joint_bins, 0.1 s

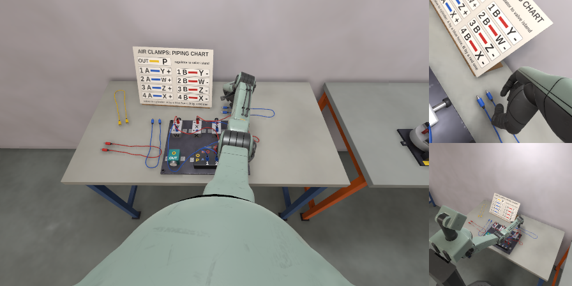R joints 10 50 42 17 -58 -37, 863 -84 68, 4 -9 -100, 94 35 0, 11, tips 22 35 129, 23 78 131, 8 52 90, -13 49 79. Torso joints 703. Base. Head 0 56. Camera 101 0 811, 56 0 -83, 0 -100 0

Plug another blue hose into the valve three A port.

124 122 134 121 132 131 25 128 128 128 128 128 128 128 128 128 128 128 128 128 128 128 128 128 128
